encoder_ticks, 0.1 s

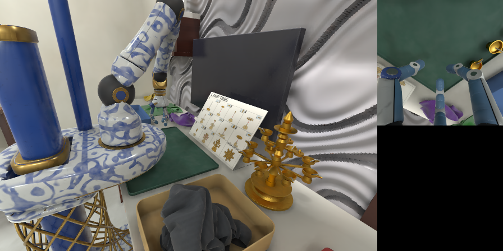R joints -4 34 50 129 -46 38 -14, 295 252 904, 0 -2 -100, -22 97 -2, 43, tips 0 -43 146, 20 12 147, -19 11 146. Torso joints 574. Base. Camera -2 -592 1255, 45 80 -39, 88 -48 4
1999,2435,2619,3519,1525,2477,1887,43,0,-43,146,20,12,147,-19,11,146,574,0,0,2048

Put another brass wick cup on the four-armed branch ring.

1870,2499,2589,3471,1469,2479,1919,43,0,-44,147,20,11,147,-19,11,146,574,0,0,2048
